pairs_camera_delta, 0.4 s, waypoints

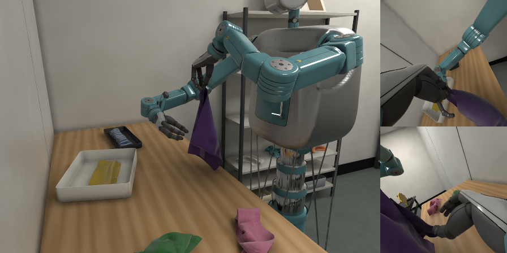R -27 23 1100, 88 45 -14, -29 28 -92, 36, tips 15 21 124, 21 72 125, 4 72 125. L 43 -146 1086, -5 94 34, 79 24 -56, 0, tips 14 -42 124, 21 -49 125, 3 -44 124. Base. Camera 532, -2 -96 -29

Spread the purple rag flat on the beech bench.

R: position x=+24 y=+7 z=+2 rotation rx=+0.0 ry=+0.7 rz=+0.4 grip=+1 thumb thumb_x=+0 thumb_y=+0 thumb_z=+0 index index_x=+0 index_y=+0 index_z=+0 middle middle_x=+0 middle_y=+0 middle_z=+0 | L: position x=+0 y=+0 z=+0 rotation rx=+0.0 ry=-0.7 rz=-0.3 thumb thumb_x=+5 thumb_y=-26 thumb_z=-12 index index_x=-2 index_y=+19 index_z=-9 middle middle_x=+2 middle_y=+5 middle_z=-4 | base forward=+0 left=+0 turn_left=+0.0
